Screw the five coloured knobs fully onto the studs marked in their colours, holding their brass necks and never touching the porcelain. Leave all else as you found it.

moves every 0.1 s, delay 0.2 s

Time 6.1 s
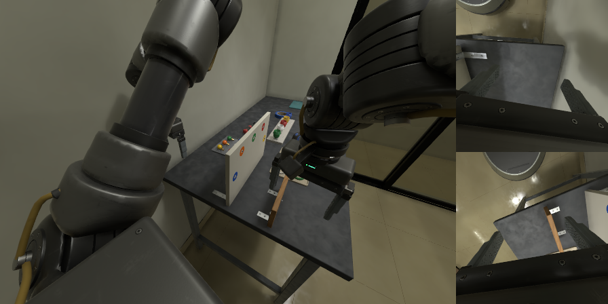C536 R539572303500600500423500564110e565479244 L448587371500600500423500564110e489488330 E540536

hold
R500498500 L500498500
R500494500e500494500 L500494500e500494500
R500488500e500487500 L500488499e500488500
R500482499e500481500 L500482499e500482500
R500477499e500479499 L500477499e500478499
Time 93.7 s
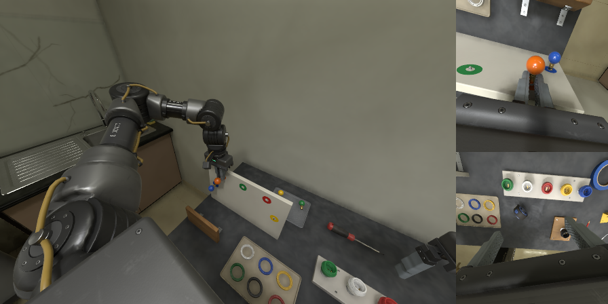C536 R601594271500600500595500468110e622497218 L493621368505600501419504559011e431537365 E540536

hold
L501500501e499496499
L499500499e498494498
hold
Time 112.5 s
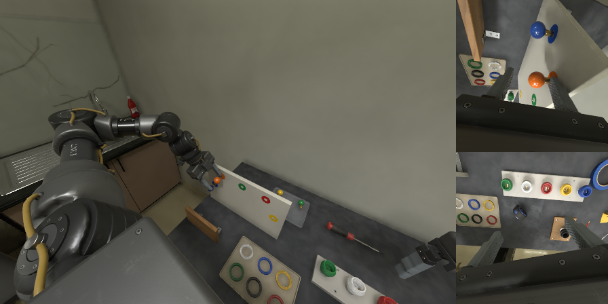C536 R600594271500600500595500468110e621497218 L487621362549587497548476584064e394551349 E540536

L507505493
R502501499
R502501498
L507505494
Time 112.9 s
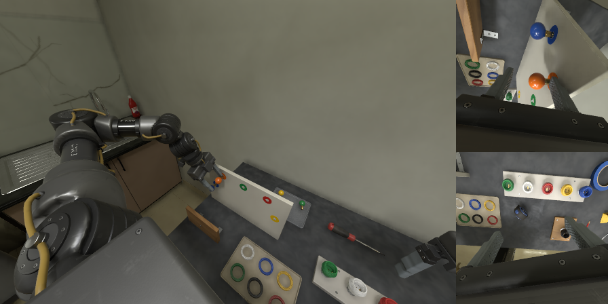C536 R601594271500600500595500468110e622497218 L488622361550587499546474585065e395551348 E540536

hold
hold
R503501500
L508504492
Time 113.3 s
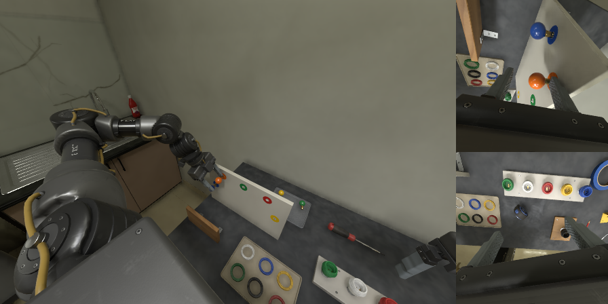C536 R601594271500600500595500468110e622497218 L488622362549587500546474585064e396551349 E540536

L512502490
L511499490
R503501500 L508496493
L501497498
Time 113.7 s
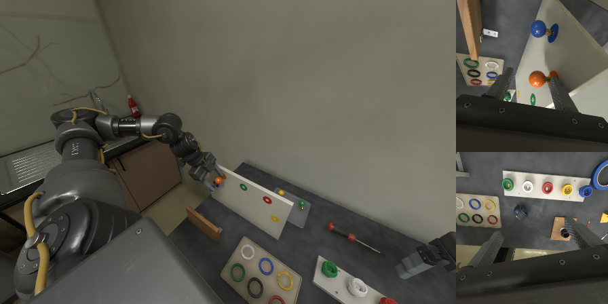C536 R601594271500600500595500468110e623497218 L489621361549587500545474585065e396551349 E540536

L492503505
L489509507
L494513503
R498500502 L503512497
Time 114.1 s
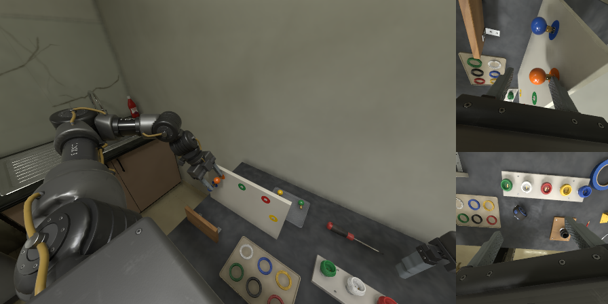C536 R600594271499600500595500468110e621497218 L487621362548587497548476584064e394551349 E540536

L508508493
L512505490
R503501501 L514503488
L514501488
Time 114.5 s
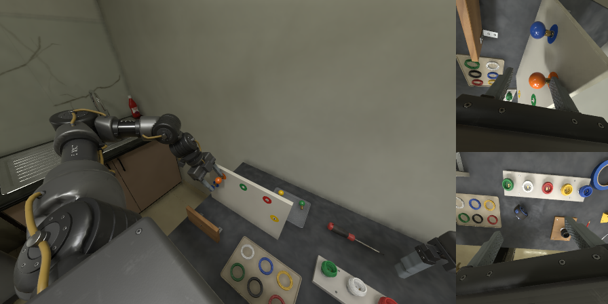C536 R601594271500600500595500468110e622497218 L489622362550587500546474585065e395551349 E540536

R505501496 L512500490
L508499493
L504497496
L497500501
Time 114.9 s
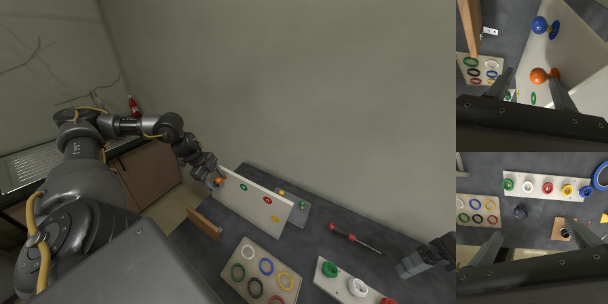C536 R601594271500600500595500468110e622497218 L490620360549587500546474585064e397550350 E540536

R500500501 L489505507
R499500501 L487510508
R498500502 L495513503
L503511497
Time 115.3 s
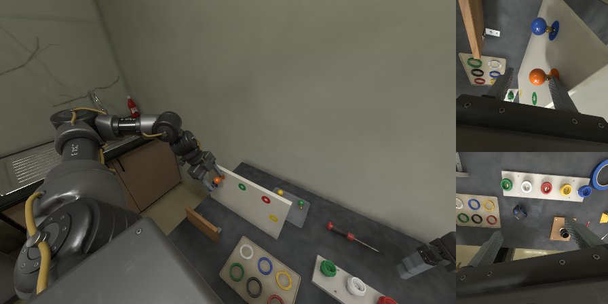C536 R601594271500600500595500468110e621497218 L487621362549587497548476584064e395551349 E540536

L509508492
L510506491e511492508
L510505491
hold
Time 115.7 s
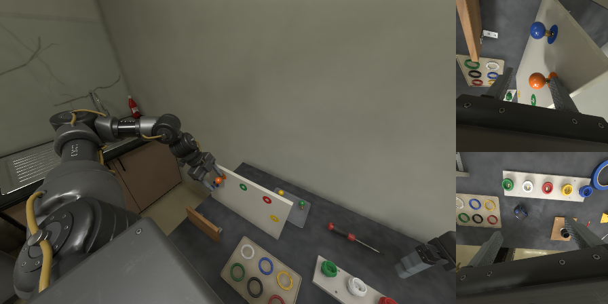C536 R601594271500600500595500468110e622497218 L488622362550587500546474585065e395552348 E540536

R505501497 L510505491
hold
L510506491
L512505490
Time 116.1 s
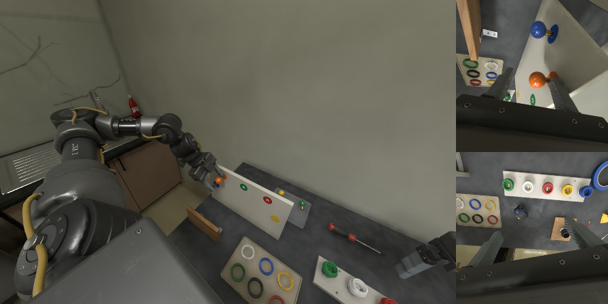C536 R601594271500600500595500468110e623497218 L489621361549587501545474585065e396550349 E540536

L514503489
L513501489
L510500491
R504501499 L506498494
